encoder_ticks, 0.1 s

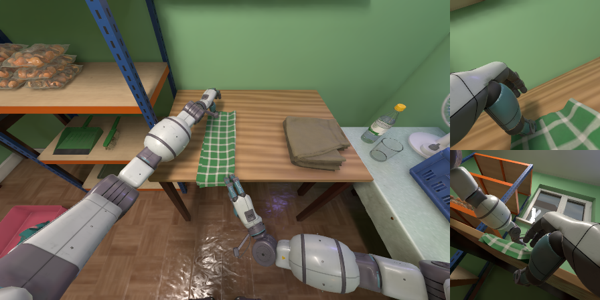R joints 44 46 -82 114 -99 -62 124, 507 -20 758, 86 40 -33, 30 14 94, 71, tips 21 12 153, 30 103 154, 6 103 154. L joints 69 19 -42 71 10 -24 41, 1000 47 818, 54 -29 -79, -80 10 -59, 70, tips 21 -13 153, 30 -103 154, 6 -103 155. Torso joints 437. Base. Head 0 52. Camera 212 0 1385, 62 0 -78, 0 -100 0
2551,2576,1110,3342,921,1338,3456,71,21,12,153,30,103,154,6,103,154,2832,2262,1571,2857,2161,1773,2511,70,21,-13,153,30,-103,154,6,-103,155,437,0,0,2048,2049,2634

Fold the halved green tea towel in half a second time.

2551,2576,1110,3342,921,1338,3456,70,21,13,153,30,103,154,6,103,154,2835,2267,1571,2866,2167,1766,2510,61,21,-18,153,30,-97,154,6,-97,155,437,0,0,2048,2048,2634
